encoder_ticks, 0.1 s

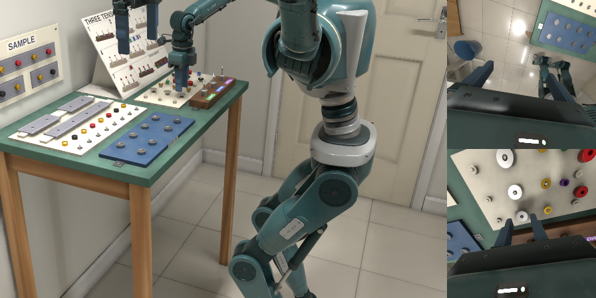R joints 103 23 -116 93 -78 70 -113, 472 -88 909, 0 0 -100, -3 -100 0, 36. L joints 10 130 1 94 130 -98 4, 333 464 1205, 0 0 -100, 0 -100 0, 110. Torso joints 387. Base. Camera -126 1332 1466, 26 -85 -45, -95 -32 5
3220,2315,733,3110,1157,2840,758,36,2157,3524,2057,3116,3530,937,2090,110,387,0,0,2048

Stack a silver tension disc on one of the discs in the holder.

3206,2318,725,3114,1138,2822,759,36,2157,3523,2057,3117,3530,937,2090,110,387,0,0,2048
